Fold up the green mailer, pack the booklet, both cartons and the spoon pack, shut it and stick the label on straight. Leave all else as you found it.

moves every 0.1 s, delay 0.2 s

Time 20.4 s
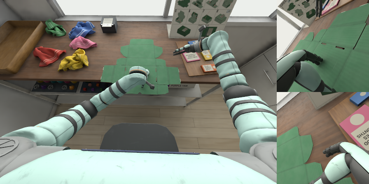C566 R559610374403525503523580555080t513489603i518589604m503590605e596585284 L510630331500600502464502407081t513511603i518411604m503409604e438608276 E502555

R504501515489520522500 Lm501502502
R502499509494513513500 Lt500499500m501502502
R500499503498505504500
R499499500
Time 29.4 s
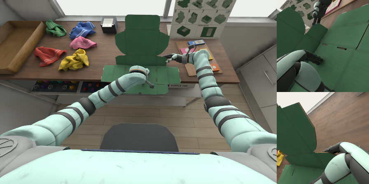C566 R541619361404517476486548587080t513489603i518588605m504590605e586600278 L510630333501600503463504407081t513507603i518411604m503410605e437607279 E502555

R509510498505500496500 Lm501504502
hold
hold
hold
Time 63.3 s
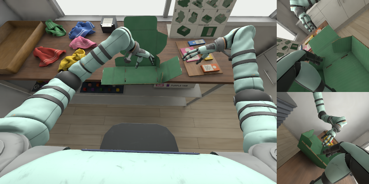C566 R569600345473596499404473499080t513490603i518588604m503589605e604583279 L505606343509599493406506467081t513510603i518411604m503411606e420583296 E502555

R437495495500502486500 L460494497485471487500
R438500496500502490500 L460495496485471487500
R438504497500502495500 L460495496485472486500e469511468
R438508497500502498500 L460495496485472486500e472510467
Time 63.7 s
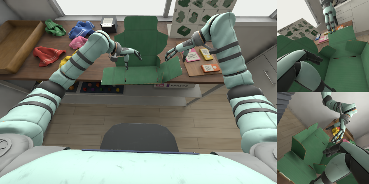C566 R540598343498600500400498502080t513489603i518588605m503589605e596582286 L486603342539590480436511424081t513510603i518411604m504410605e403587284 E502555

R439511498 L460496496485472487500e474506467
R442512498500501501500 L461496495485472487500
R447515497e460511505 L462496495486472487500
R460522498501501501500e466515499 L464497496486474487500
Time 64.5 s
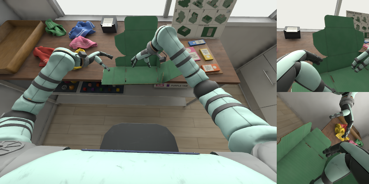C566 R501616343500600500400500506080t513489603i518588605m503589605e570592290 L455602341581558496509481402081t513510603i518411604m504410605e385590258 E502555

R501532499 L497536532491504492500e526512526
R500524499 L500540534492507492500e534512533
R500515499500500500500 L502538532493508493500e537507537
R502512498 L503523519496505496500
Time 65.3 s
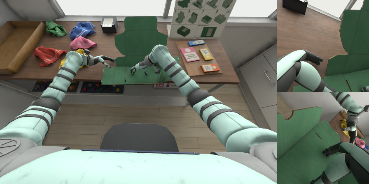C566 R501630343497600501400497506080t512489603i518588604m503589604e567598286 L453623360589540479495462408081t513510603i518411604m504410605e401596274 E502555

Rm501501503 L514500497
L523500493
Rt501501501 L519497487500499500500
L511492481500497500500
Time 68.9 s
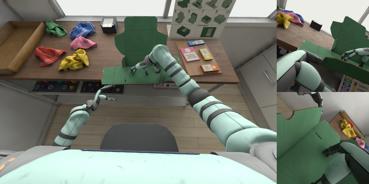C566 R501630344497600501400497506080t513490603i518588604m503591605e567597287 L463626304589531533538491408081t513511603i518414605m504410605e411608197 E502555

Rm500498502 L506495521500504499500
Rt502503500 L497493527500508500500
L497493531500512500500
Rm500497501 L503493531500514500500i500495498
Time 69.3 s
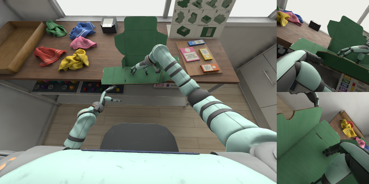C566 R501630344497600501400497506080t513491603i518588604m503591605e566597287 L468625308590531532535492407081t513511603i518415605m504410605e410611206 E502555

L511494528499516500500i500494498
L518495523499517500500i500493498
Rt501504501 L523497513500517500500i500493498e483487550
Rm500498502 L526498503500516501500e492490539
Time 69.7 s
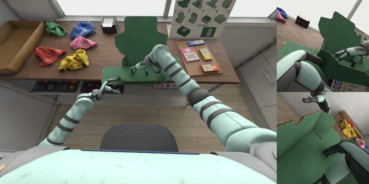C566 R501630344497600501400497506080t513490602i518588604m503590605e567597287 L471622320595531510513492401081t513511603i517413605m504410605e394607232 E502555

L525501494500515501500i501498499e496492529
L521505489500514500500
Rm500498503 L515506488500510500500i500501500m500501500
L510504489500507500500
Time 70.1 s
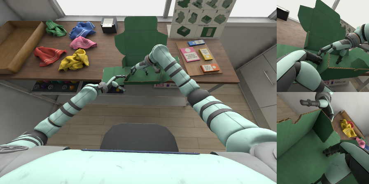C566 R501630344497600501400497506080t514490602i518588604m504590604e567597287 L482623319594531488490492401081t513511603i518410604m504410605e392604245 E502555

L505502493
Li500498499
Rt500504500 L498499502499499500500
Rm500497502 L495497506500497500500
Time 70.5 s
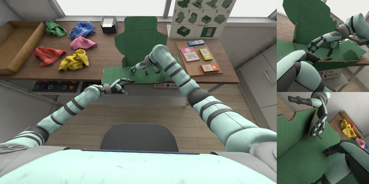C566 R501630344497600501400497506080t514490603i518588604m504590605e567597287 L486625315593531480481492402081t513511603i517414605m504410605e393604246 E502555

L484494513500490500500
L472491518500483500500m499501500
L467490517501483498500
L468490517503486496500
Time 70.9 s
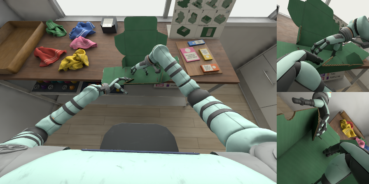C566 R501630344497600501400497506080t514491602i518588604m504591605e567597287 L481623319594531490492492401081t513511603i517414605m504410605e391603243 E502555

Rt500504501 L474483527505493494500m500499500e490490509
Rm500496502 L480476539507500492500e499495524
Rt500504501 L482473546508504491500
L485473542508505491500
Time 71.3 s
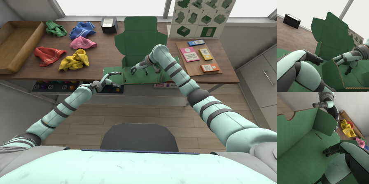C566 R501630344497600501400497506080t513491602i518588604m503590605e567598287 L468616330597525506507498400081t513511603i517414605m503411605e389601245 E502555

L491483525505502494500
L497494508502500498500
hold
hold
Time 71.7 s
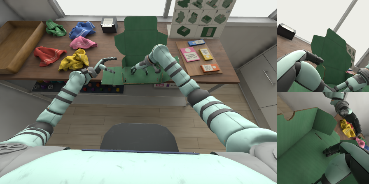C566 R501630343497600501400497506080t514490602i518588604m504590605e567597286 L463607344599514502502506400081t513511603i517414605m503410605e396605251 E502555

hold
Rt499504501
L499500501
L499501502
hold
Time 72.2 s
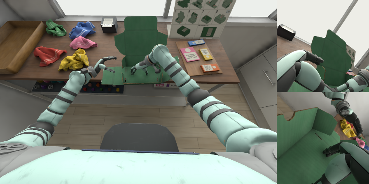C566 R501630343497600501400497506080t513490602i518588604m503590605e567597287 L463607344599514503502507400081t513511603i517414605m503410605e396605251 E502555

hold
hold
Rt499504500
hold
hold
hold
hold
hold
hold
Rm500496502
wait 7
L512502514
L525504526
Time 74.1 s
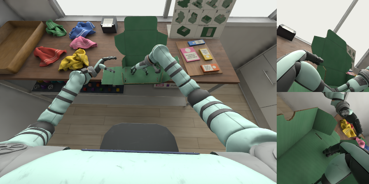C566 R501630344497600501400497506080t513491602i518588604m503590605e567597287 L463608345599514503502507400081t513511603i517414605m503410605e396605251 E502555

L530503521
Rm501496502 L528502509499499500500
L518504499495499500500
L509505492492499500500
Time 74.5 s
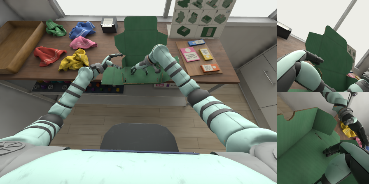C566 R501630343497600501400497506080t513491602i518588604m504590605e567597286 L474609352599514503502506400081t513511603i517414605m503410605e403606260 E502555

L503503489494499500500
Rm500495502 L501501487
L500502486499500500500m500501500
L500502486498500500500
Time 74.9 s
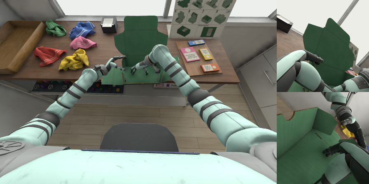C566 R501630343497600501400497506080t513491602i518588604m504590605e567597287 L477610347599514503503499400081t513511603i517414605m504409605e399604259 E502555

L500502486497500500500
L500502486496500500500m498502500
L501503487496500500500e486488499
L501504488496500500500m497501501
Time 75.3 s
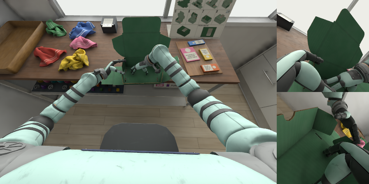C566 R501630344497600501400497506080t513491602i518588604m503590605e567597287 L477611341599514503504495400081t513511603i517414605m505410605e394601256 E502555

L500506493501501500500
L500508497506501500500
L500506499505501500500m497501500
Rm501495503
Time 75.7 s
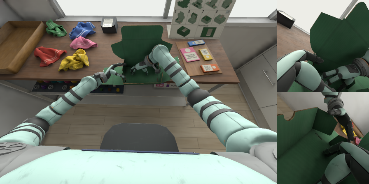C566 R501630344497600501400497506080t513491602i518588604m503590605e567597287 L478613338599514503504498400081t514511603i517414605m505410606e395604253 E502555

Lt496500500m496502500
Lm495502500
Lt495500500
Lt494499500
Lt494499500m495502500
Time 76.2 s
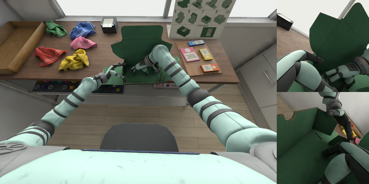C566 R501630344497600501400497506080t513491602i518588604m503590605e567598287 L477613338599514503503500400081t516511603i517414605m505410605e396605252 E502555

L499503501500500499500t496495501i500504500m498506500
L499503504501500499500t497489501i500509500m499511500
L500503505501500500500t497489501i500509500m499513501
L500503505502500500500t497495500m498507501
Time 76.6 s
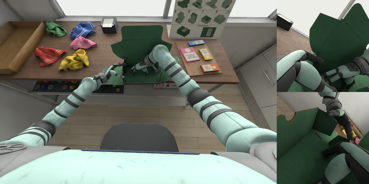C566 R501630344497600501400497506080t513491602i518588604m503590605e567598287 L477614338599514503503501400077t516506605i517419607m505414605e398606251 E502555

L499503505504501500500t497496499i501500499m498505500
L499503504505501500500t496497500i500501500m498505500
Rm501494502 L500503505505501500500t496499500i501500500m498500500
L500504506506501500500t496495500i500505500m499502500
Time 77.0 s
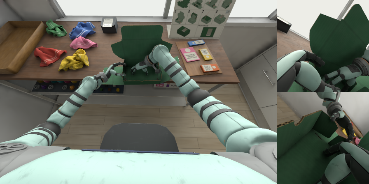C566 R501630344497600501400497506080t513491602i518588604m503590605e567598287 L477614340599514503502507400061t517497605i518424606m505423605e402609251 E502555

L499504506508501500500t495495500
L499504505509501500500
L500504505509501500500t495498500i500501500m498502500
Rt500504501 L500503504507501500500t495501500i500499500
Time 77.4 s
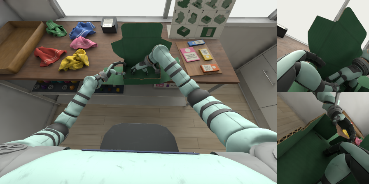C566 R501630344497600501400497506080t513491602i518588604m503590605e567598287 L477615342599514503500518402052t518491605i518429606m505425605e409613250 E502555

L499503503504500500500t494503500m498501500
Rm501494502 Li500498500
Lt492503500
hold
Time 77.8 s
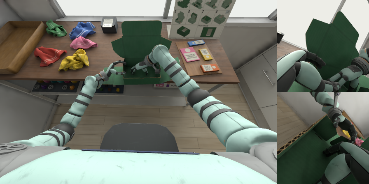C566 R501630344497600501400497506080t513491602i518588604m503590605e567598287 L477615343599514503499525403053t521492605i518427606m504426605e413615251 E502555

Li500499500m499499500
hold
hold
Lt492502499
hold
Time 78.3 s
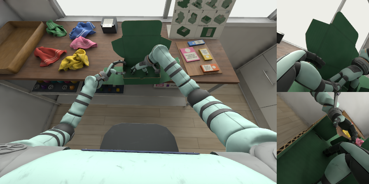C566 R501630344497600501400497506080t513491602i518588604m503590605e567597287 L477615343599514503500525403055t521493605i518426606m504425605e413615251 E502555

hold
Lt492503500
Rt501503500
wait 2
R501490499t500513504i500496501m500493501
R501470499t500517503i500490501m500489501
R501455500t499517501i500488500m500490499
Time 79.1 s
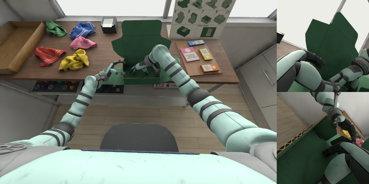C566 R501630344498600501400498506080t513492602i518588605m503590605e567597287 L477615343599514503500524403055t521493605i518426606m505425605e413615250 E502555

R503453499t500509499i500492499m500490499
R514459500t500506499i500492499m500489499e511484510
R526468501t500507500i500489500m500488500
R540477501499499500500t500509500i500487500m500488500
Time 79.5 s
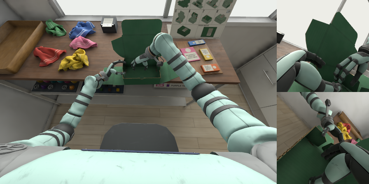C566 R503612343500600501400500506053t513510604i518575605m504576605e572589292 L477615343599514503500525403056t522494605i518426606m505425605e413615249 E502555

R552483501499498500500t500501500i500495500m500495500
R557487502t501511498i500493499m500496499
R558488502499498500500t500499500i500498500m500498500e533492490
R558490502500498502500t499500500
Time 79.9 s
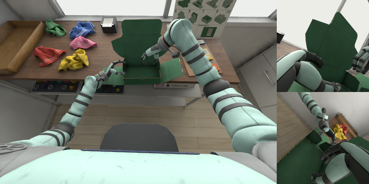C566 R521602343500600501400500504035t513516604i517564605m504564605e587585291 L477615342599514503500525403056t522494605i518426606m505425605e413615249 E502555

R558493502500498504500t500509499i500492499m500495500
R560497502499498508500t500500501i500498500m500499500
R561502503499498513500t500506499i500496499m500498499
R560505503500497515500t500496501i500502501m500500501e515500487
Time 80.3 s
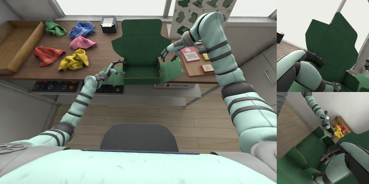C566 R550598345492600500400492501023t513523604i517557605m504560605e600582284 L477615342599514503500525403056t522494605i518426606m505425605e412614249 E502555

R558507503500497516500e510498492
R549512503500498518500m500500501
R536519503499499518500i500501500
R514530501499499520500
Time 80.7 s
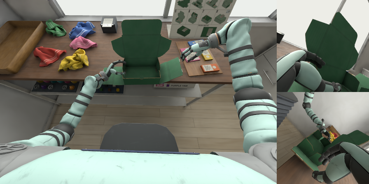C566 R574601346466594500406466497027t513520605i518559606m504560606e605581280 L477615343599514503500525403056t522494605i518426606m505425605e412614249 E502555

R493538500500499521500
R480538500500500521500
R477531499499500519500
R485518499499500511500
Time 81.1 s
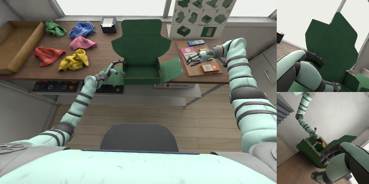C566 R575614347441581498419441497028t513519605i518560605m504560606e598585284 L477615343599514503500525403056t522494605i518426606m505425605e412614249 E502555

R494505499
hold
hold
hold
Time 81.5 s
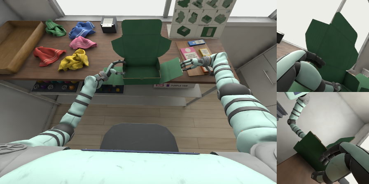C566 R569620347430572498428430497028t513519605i518560605m504560606e593585286 L477615342599514503500525403056t522494605i518426606m505425605e412614249 E502555

hold
R499498499
hold
hold
hold
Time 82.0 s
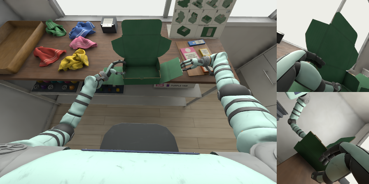C566 R569620347431572498428431498028t513519605i518560605m504560606e594585286 L477615343599514503500525403056t522494605i518426606m505425605e412614249 E502555

R490489498500501499500t500495500i500505500m500504500
R481478497500501498500t500489500i500510500m500510500e503521480
R477475496500500496500t500485500i500515500m500515500
R475476498500500496500t500487500i500513500m500513500
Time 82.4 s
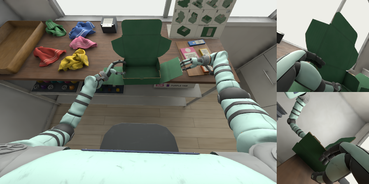C566 R565616346432573498427432498036t513515605i518564605m504564606e595590281 L477615342599514503500525403056t522494605i518426606m505425605e412614249 E502555

R472480501500500498500
R471485502500500499500
R470488503m500503500
R468491504m500502499
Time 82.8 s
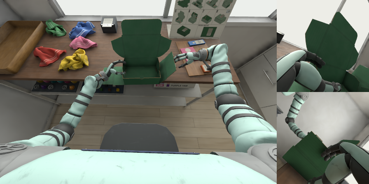C566 R554608346436577498423436498060t513503605i518577606m504576606e593594279 L477615343599514503500525403056t522494605i518426606m505425605e412614249 E502555

R468495504m500502499
R468500504
R469504504500500501500
R471506504500500502500m500499500
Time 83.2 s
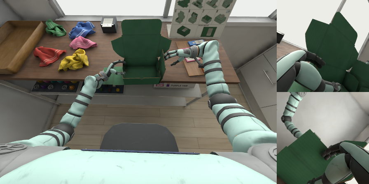C566 R538606348436576498424436498062t513502605i518576606m504578605e587596281 L477615343599514503500525403056t522494605i518426606m505425605e412614249 E502555

R477511504500500505500
R483517504500500507500
R490520502500501507500
R495520500500501507500m499500501
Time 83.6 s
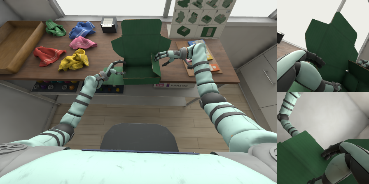C566 R530611350430572497428430498062t513502605i518577606m504577605e579598282 L477615343599514503500525403056t522494605i518426606m505425605e412614249 E502555

R498513499500500504500
hold
Rt500503500i500497500m500498500
Rt500506500i500495501m500497500
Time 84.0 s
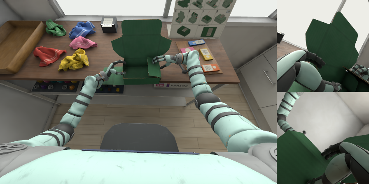C566 R528616350425567498433425498064t513502605i518579605m503579605e576599282 L477615343599514503500524403056t522494605i518426606m505425605e412614249 E502555

L500503500500500500500t491498500i500504500m498503500
Rt500505500i500494500m500496500 L500502498497500500500t491495500i500506500m498504500
L500502497495499500500t492494500
Rt500505500 L500501497494499500500
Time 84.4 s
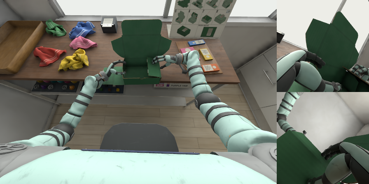C566 R528616350426567498433426498060t513505605i518577606m503578605e576599282 L477615342599514503500522403051t520492605i518429606m505426605e411614249 E502555

Rt500506500i500495500m500496500 L500501497494499500500t494496500i500502500m498503500
Rt500505500i500496500m500497500 L500501498495499499500
Rt500503500i500497500 Lt496500500i500500499
Rt500501500i500498500m500498500 Lt497502500i500499500
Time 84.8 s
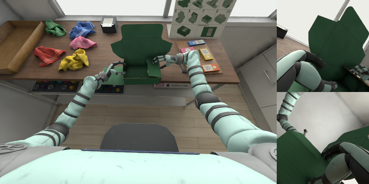C566 R528616349426567498433426498058t513505605i518575605m503577605e576599282 L477614341599514504502514401043t516487605i518433606m505430605e407612249 E502555

Ri500499500m500499500 L500502500499500500500
Rt500501500 Lt497503499i500498500
Rt500501500i500499500
R499500500500500498500t500503500i500498501m500498500 Lm498500500
R498503501500501490500t500506500i500495501m500497500
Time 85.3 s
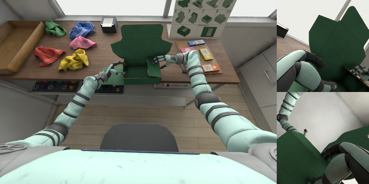C566 R529616349426567498433426498059t513505605i518575605m503577605e576599282 L477614341599514504502514401044t515488605i518431605m505430605e407612249 E502555

R496506501499501481500t500507500m500496500 Lt497503500
R495508500499501476500t500505500i500495500
R494510500500502474500
R494511500502502472500t500501500i500497500
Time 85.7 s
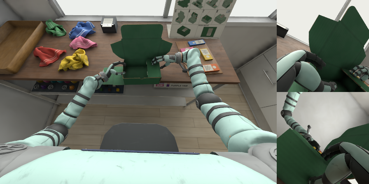C566 R528618350440580498420440499052t513509605i518573606m503574605e578598282 L477614341599514504502514401045t516488604i518431605m505430605e407612249 E502555

R496510500504502472500t500504500i500494500m500495500e500498502
R498509499507503475500
R499508499509504478500t500505500i500494500
R500507499509504482500t500505499i500494499m500496499
